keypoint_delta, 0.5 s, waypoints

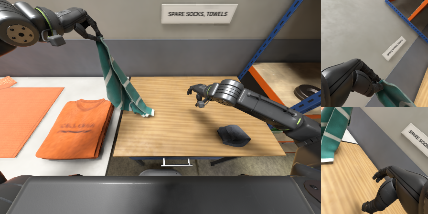R 166 420 344, -4 99 13, -34 -14 93, 61, tips 12 2 104, 20 76 106, 6 76 105, -9 34 56, -18 33 50. L -224 167 433, 30 80 52, -39 61 -69, 0, tips 16 -27 105, 20 -41 105, 6 -38 105, -9 -36 47, -19 -35 43. Base. Head 0 55. Camera 1404, 0 82 57, 100 0 0

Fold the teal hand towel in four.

R474516482490501527496494505t500506500i500496500m500495500l500500500 L500500500t499475490i496512494m498509494r500500500l500500500 B500500500 E499500
